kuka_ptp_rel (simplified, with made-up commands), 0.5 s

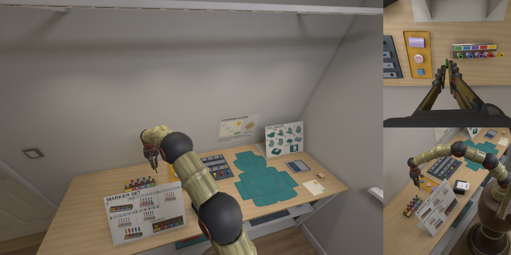R joints -15 40 21 64 0 55 20, 737 185 203, 0 0 -100, 9 100 0, 7. Torso joints 360. Base. Camera 63 164 1015, 75 -28 -60, -35 -94 0

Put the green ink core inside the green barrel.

PTP_REL {A1 -3.61, A2 2.48, A3 -1.34, A4 -3.00, A5 0.02, A6 1.81, A7 3.61}
GRIP(5.1)
